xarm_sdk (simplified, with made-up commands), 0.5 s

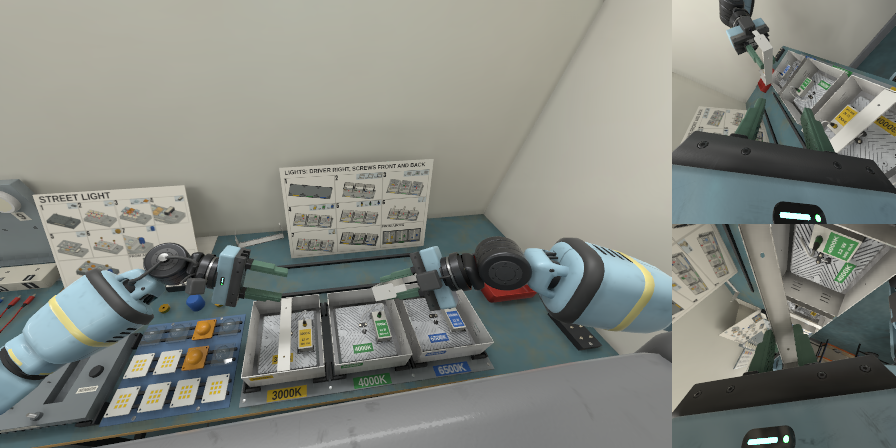R 362 -164 211, 27 74 -62, -82 -17 -55, 26. L 394 72 223, -14 -94 -31, -40 34 -85, 50. Base. Head -8 42. Camera 111 -12 638, 74 -10 -67, -14 -99 0
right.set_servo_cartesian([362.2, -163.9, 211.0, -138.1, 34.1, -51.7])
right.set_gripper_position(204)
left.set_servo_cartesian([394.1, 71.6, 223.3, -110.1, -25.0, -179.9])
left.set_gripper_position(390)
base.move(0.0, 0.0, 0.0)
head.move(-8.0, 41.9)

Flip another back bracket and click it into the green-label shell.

right.set_servo_cartesian([367.0, -65.7, 249.3, -100.3, 34.1, -15.0])
right.set_gripper_position(3)
left.set_servo_cartesian([398.6, 13.2, 247.8, -89.8, -29.9, -185.3])
base.move(0.0, 0.1, 0.0)
head.move(-8.1, 41.8)
